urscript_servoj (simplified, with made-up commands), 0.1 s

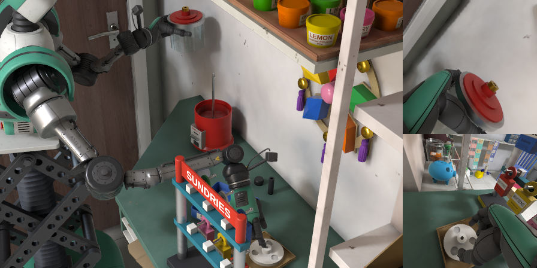R joints 36 50 -24 75 12 -91 124, 538 -571 73, 38 -15 -91, -39 -92 -1, 34, tips 15 13 124, 15 81 125, 6 44 74, -10 40 66, -22 39 59. L joints 36 16 -44 126 -48 -100 136, 527 132 356, 99 -10 -11, -10 -100 0, 96, tips 14 14 122, 20 -111 120, 3 -110 125, -13 -110 121, -29 -104 103. Torso joints 279. Base. Camera 72 -1568 1147, 24 79 -57, 96 -29 0
right: servoj([0.6360, 0.8707, -0.4273, 1.3140, 0.2021, -1.5860, 2.1594])
right: rq_move(165)
right: set_thumb([0.015, 0.013, 0.124])
right: set_index([0.015, 0.081, 0.125])
right: set_middle([0.006, 0.044, 0.074])
right: set_ring([-0.010, 0.040, 0.066])
right: set_little([-0.022, 0.039, 0.059])
left: servoj([0.6357, 0.2867, -0.7674, 2.1949, -0.8319, -1.7471, 2.3747])
left: rq_move(0)
left: set_thumb([0.014, 0.014, 0.122])
left: set_index([0.020, -0.111, 0.120])
left: set_middle([0.003, -0.110, 0.125])
left: set_ring([-0.013, -0.110, 0.121])
left: set_little([-0.029, -0.104, 0.103])
set_torso([0.279])
set_base([0.000, 0.000, 0.0000])

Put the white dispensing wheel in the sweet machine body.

right: servoj([0.6393, 0.8545, -0.4293, 1.2583, 0.1880, -1.5415, 2.1651])
right: rq_move(164)
right: set_little([-0.021, 0.039, 0.059])
left: servoj([0.6364, 0.2859, -0.7673, 2.1974, -0.8334, -1.7485, 2.3726])
left: rq_move(3)
left: set_thumb([0.012, -0.011, 0.126])
left: set_index([0.021, -0.105, 0.123])
left: set_middle([0.005, -0.094, 0.126])
left: set_ring([-0.014, -0.103, 0.123])
left: set_little([-0.028, -0.100, 0.104])
